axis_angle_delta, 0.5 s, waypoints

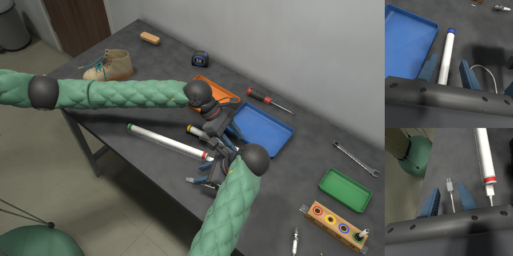R 683 -442 60, -28 58 -76, 90 44 0, 38. L 845 -446 73, 18 -69 -70, -97 -25 0, 46. Camera 343 -743 896, 43 42 -80, 71 -71 0

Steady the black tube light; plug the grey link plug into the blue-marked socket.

right position: -1.0 1.6 -4.5; rotation: 0.13 0.09 -0.99 0.5
left position: 0.7 -1.9 -4.5
